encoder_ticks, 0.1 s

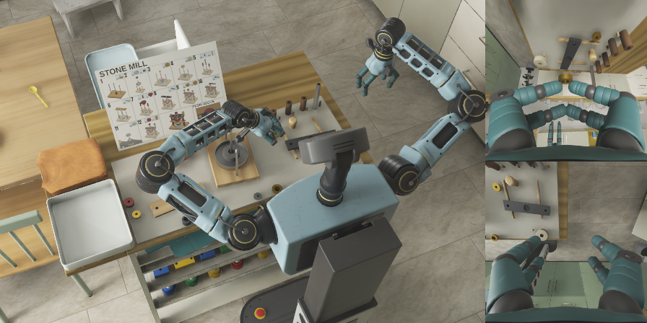R joints 147 70 -121 103 -67 108 -59, 406 -357 300, 0 0 -100, 1 -100 0, 72, tips 19 -44 131, 19 44 131, -19 44 131, -19 -44 131. L joints 115 41 -107 116 -61 41 70, 423 -28 214, 8 -66 -74, 99 10 2, 6, tips 19 10 109, 19 -12 109, -19 -6 108, -19 6 108. Torso joints 717. Base. Camera -529 487 1649, 51 -21 -83, -38 -92 1
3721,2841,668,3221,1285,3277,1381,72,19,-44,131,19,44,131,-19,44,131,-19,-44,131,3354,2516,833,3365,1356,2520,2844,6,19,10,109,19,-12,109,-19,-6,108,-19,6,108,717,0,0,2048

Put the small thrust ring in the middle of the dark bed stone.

3721,2840,668,3221,1285,3277,1381,73,19,-44,131,19,45,131,-19,44,131,-19,-44,131,3309,2566,909,3249,1473,2693,2613,0,19,7,107,19,-6,105,-19,-2,105,-19,2,105,716,0,0,2048
